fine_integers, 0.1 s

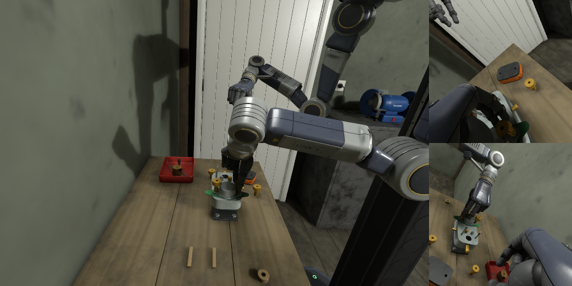R 396 -257 227, 16 27 -95, 48 82 31, 10, tips 15 29 125, 15 65 125, 6 43 74, -10 40 66, -21 39 59. L 428 39 113, 1 0 -100, 8 100 0, 16, tips 15 -31 124, 24 -63 125, 5 -62 125, -10 -43 56, -22 -41 51. Base. Camera 534 518 430, -6 -92 -39, -100 4 6
39635,-25689,22714,7867,29203,4601,1047,1514,2886,12456,1500,6529,12503,630,4335,7379,-968,4043,6621,-2105,3889,5943,42768,3885,11254,1294,31336,-9,1631,1520,-3136,12385,2445,-6297,12508,526,-6237,12511,-1027,-4276,5585,-2176,-4141,5111,0,0,0

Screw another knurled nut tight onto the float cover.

39598,-25718,22720,7864,29203,4602,1011,1524,2794,12459,1485,6494,12495,622,4355,7397,-970,4042,6631,-2100,3818,5861,42665,3846,11295,8319,30302,1,142,1550,-4636,11890,2247,-5405,12222,629,-5421,12201,-1026,-4379,5529,-2134,-4138,5110,-5,-15,2
